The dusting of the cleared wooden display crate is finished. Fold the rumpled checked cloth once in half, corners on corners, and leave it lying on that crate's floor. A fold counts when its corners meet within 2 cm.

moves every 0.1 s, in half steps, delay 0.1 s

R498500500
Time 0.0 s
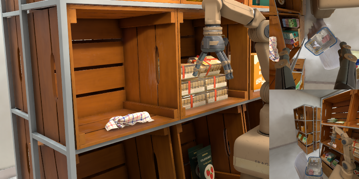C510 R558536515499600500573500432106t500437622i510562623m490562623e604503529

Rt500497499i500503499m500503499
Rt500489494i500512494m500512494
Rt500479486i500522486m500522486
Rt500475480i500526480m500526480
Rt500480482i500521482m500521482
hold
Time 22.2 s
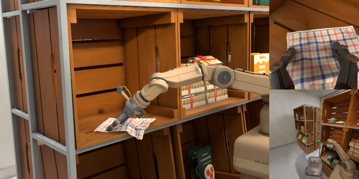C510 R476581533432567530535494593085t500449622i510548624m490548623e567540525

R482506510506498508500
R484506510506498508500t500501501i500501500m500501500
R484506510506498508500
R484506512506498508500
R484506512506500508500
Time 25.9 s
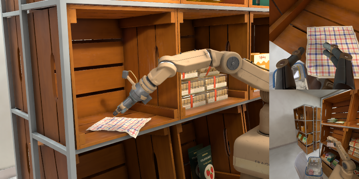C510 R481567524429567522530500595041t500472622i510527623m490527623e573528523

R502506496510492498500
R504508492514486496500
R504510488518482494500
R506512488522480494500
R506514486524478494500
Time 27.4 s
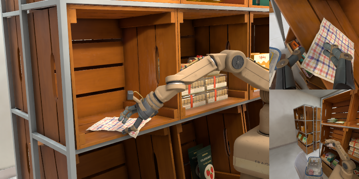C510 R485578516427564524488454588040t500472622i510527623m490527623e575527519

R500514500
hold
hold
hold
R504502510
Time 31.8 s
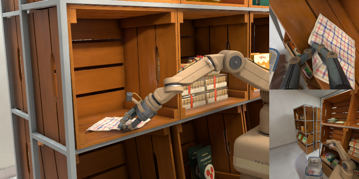C510 R484580521427564524490456589000t500496624i510502625m490506625e574527521

R498498502496504502500t500514492i500489494m500488494
R500494504492506502500t500513494i500490495m500489495
R500490508488512504500t500509496i500494497m500492496
R500486512484516506500t500508497m500493497
R500482512480520506500
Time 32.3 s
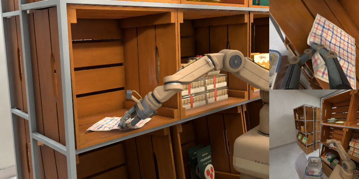C510 R484579522427564524496461592000t500497623i510500624m490505624e574526522

R500480512476522506500
R500480514476524506500
R502480514476524506500
R500480514476524506500
R500482518476524506500
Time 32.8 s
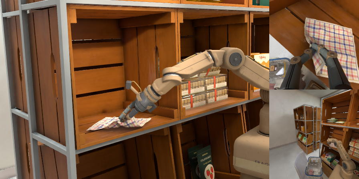C510 R485574526429566525517482597000t500497623i510501624m490505625e575524524

R500484520476522506500
R498486524476520506500
R495488530474520503500
R495490530476518502500
R495494528478514500500
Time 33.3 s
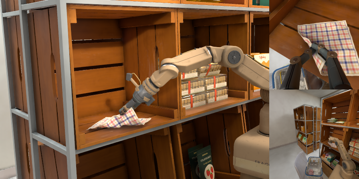C510 R484569533431569522539509592000t500497623i510501624m490505625e575523528

R498496522482510500500
R498496514488508500500
R498498508
hold
hold
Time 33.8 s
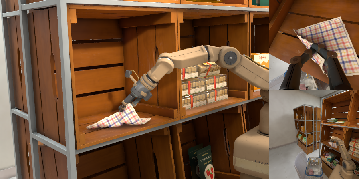C510 R484568537433572519545519587000t500497623i510501624m490505625e574524531

hold
hold
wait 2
R502500504498502500500
R504502512496506500500
R506504524494508500500
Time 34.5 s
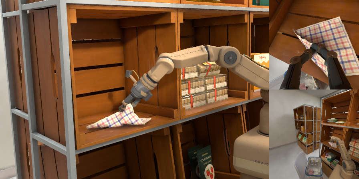C510 R484568538433572519546519587000t500497623i510501624m490505625e574524531

R509506534492512498500
R513508542490516498500
R515512546490516498500
R515512544494514498500
R513510536496512498500
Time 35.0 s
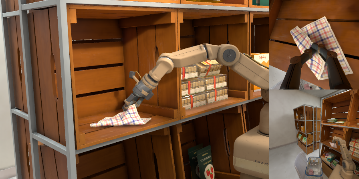C510 R488571550437575522558526578000t500497623i510501624m490505625e576522536

R510508524496508500500
R506506516498506500500
hold
hold
hold
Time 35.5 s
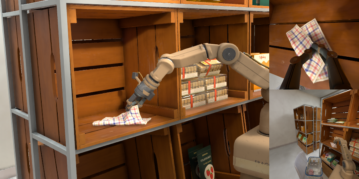C510 R489572554439575523561527574000t500497623i510501624m490505625e576521537

hold
R502502500
R506504502498502498500
R510506504498506498500
R514508504498508498500
R520512504496510496500
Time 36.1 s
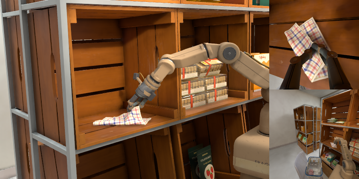C510 R491573555440576525564527572000t500497623i510501624m490505625e577520537

R522514506494510494500
R520514508494510496500
R518512506496508496500
R512508504498506496500
R508506502498504498500
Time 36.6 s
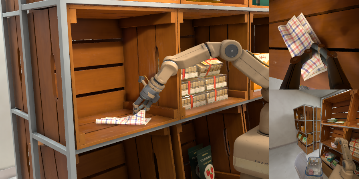C510 R496577556445580526571527565000t500497623i510501624m490505625e579519538

hold
R500500500
hold
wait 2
R500502500500502502500
R500504502500504502500
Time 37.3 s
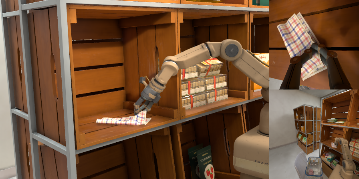C510 R497577557446580526571528564000t500497623i510501624m490505625e579518538

R502504502498506502500
R504506502496506504500
R504508504496506506500
R504508504496508506500
R504506504498506504500
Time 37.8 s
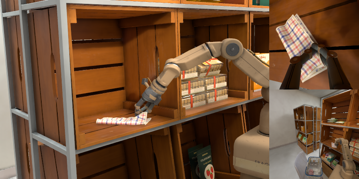C510 R498579558444578527574532560000t500497623i510501624m490505625e580518538

R502504502498504502500
hold
hold
hold
R496500498t500506497i500495498m500493497
R494498496t500504497i500498498m500495497
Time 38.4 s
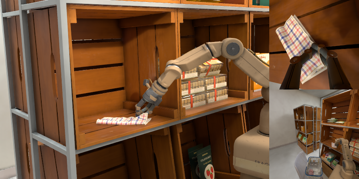C510 R498579558444578527575534557000t500497623i510501624m490505625e580517538

R492498494t500495499i500505499m500502498
R494498496t500499499i500501499m500498499
R494498496t500493499i500506499m500504499
R494498496t500496500i500503500m500502500
R498498500502502500500t500490499i500508500m500508499
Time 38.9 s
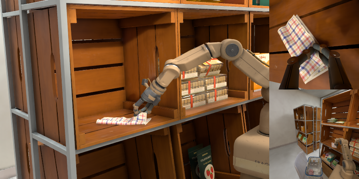C510 R497579557444578527575534557000t500492622i510506623m490507623e579518537

R502498506502504500500t500488500i500512500m500511500
R508494510502504500500t500488500i500514500m500513500
R510490514504504498500
R512480514508502496500
R512470512510496496500t500498500
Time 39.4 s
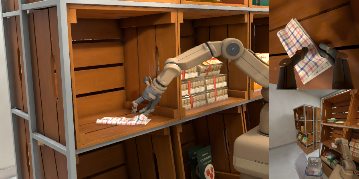C510 R499576560445578532577531556027t500479622i510520623m490520623e580517538

R508462504512490494500t500493500i500507500m500507500
R502458496514484494500t500488500i500512500m500512500
R494462486514478494500t500484500i500517500m500516500
R488470482516474494500t500484500i500517500m500517500
R484476478516470494500m500512500
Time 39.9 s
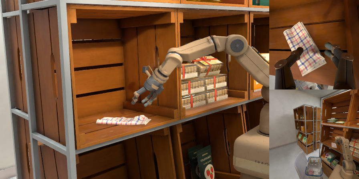C510 R499567559444576533569521569052t500466622i510533623m490533623e583514537

R483480474516468494500
R481482474516468494500
R481484474514470494500
R484486476512474496500t500499500
R486488480512478496500
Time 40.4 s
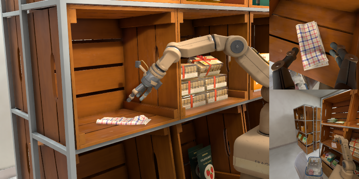C510 R495561552440575527547506588070t500458622i510542623m490542623e582515535

R490490488508484498500
R492494492504490498500
R496498496502494500500
R498500498
R500500500500500500500
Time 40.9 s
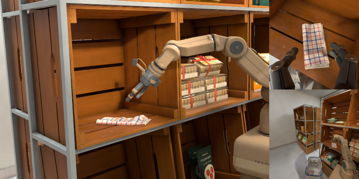C510 R493560549438574525537500593070t500457622i510542623m490542623e581516535

hold
hold
R504498496t500497500i500503500m500503500
R510494492t500492500i500508500m500508500
R518490486t500490500i500510500m500510500
R528486479500498500500
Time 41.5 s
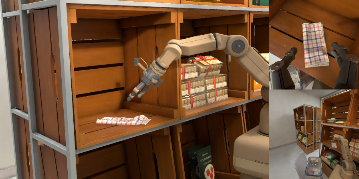C510 R495558548438574525537500593083t500451622i510548623m490548624e584514534

R539484473500496500500t500496500
R543480471
R541482473500498498500
R532486477500498498500
R522492482
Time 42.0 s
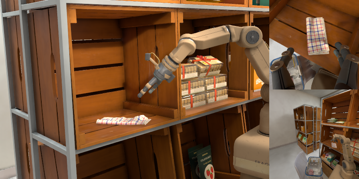C510 R505554541437574523534500594091t500447622i510552623m490552623e593507532

R512494490
R504498494500498500500
R500500498
hold
hold
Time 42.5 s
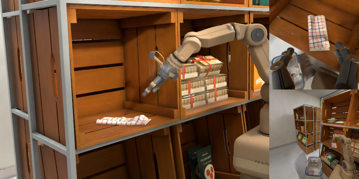C510 R508553539437574523533500594091t500447622i510552623m490552623e596506532

hold
hold
hold
hold
hold
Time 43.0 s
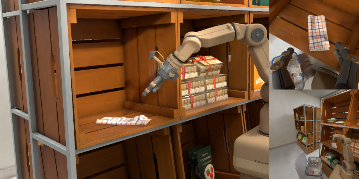C510 R508553539437574523533500594091t500447622i510552623m490552623e596506532

hold
hold
hold
hold
hold
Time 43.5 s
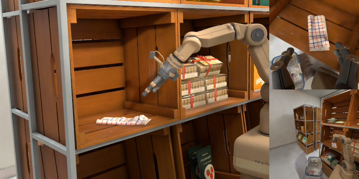C510 R508553539437574523533500594091t500447622i510552623m490552623e596506532

done
